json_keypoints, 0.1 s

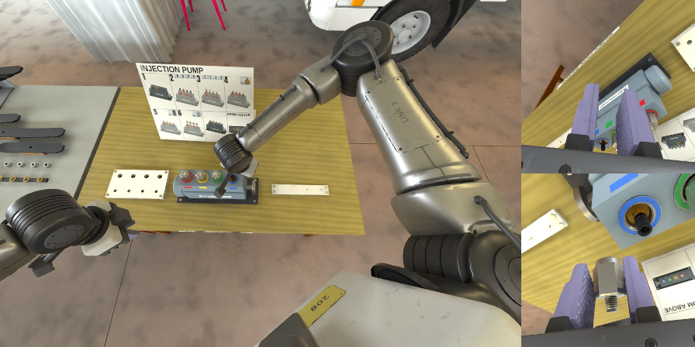R 441 -128 213, 11 -15 -98, 83 56 1, 29. L 424 204 319, 0 0 -100, 100 -2 0, 20. Base. Camera 207 -33 787, 31 -22 -93, -57 -82 0
{"right": {"points": [427.7, -109.6, 330.9, 420.5, -141.8, 212.9, 461.5, -114.4, 213.2]}, "left": {"points": [423.4, 204.2, 439.2, 443.8, 204.1, 319.3, 403.7, 204.7, 319.2]}, "base": [0.0, 0.0, 0.000]}

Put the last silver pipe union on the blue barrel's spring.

{"right": {"points": [419.3, -73.6, 332.5, 436.8, -110.6, 219.3, 452.9, -97.8, 219.4]}, "left": {"points": [423.3, 204.2, 439.3, 443.7, 204.0, 319.4, 403.7, 204.7, 319.3]}, "base": [0.1, -0.1, 0.000]}
